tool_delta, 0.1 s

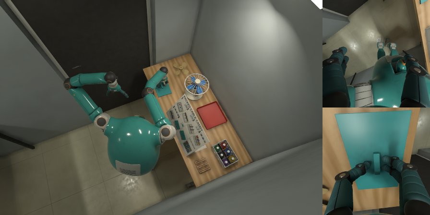R 27 1653 949, -5 100 -2, -94 -5 -33, 26, tips 0 -22 145, 12 21 147, -12 21 147. L -309 1333 683, 0 100 -1, 98 0 -18, 126, tips 0 75 145, 12 -74 147, -12 -74 147. Base. Camera 1681, 1 92 40, 100 -1 0

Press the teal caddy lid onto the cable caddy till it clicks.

R500500500500500500499t500502500i500498500m500498500 L500500500 B500500500
